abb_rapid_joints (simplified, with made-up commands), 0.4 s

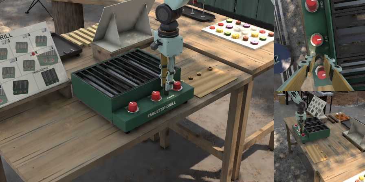R joints -11 35 114 0 31 116, 712 128 145, 0 0 -100, 96 -28 0, 30. Torso joints 148. Base. Camera -402 1243 1043, 66 -55 -51, -65 -76 -2
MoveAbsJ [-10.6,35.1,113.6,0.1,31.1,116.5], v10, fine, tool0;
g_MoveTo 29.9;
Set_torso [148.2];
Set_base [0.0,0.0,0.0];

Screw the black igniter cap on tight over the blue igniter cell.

MoveAbsJ [-10.6,35.2,113.4,0.0,31.4,121.2], v10, fine, tool0;
g_MoveTo 0.0;
Set_base [0.1,0.1,0.0];
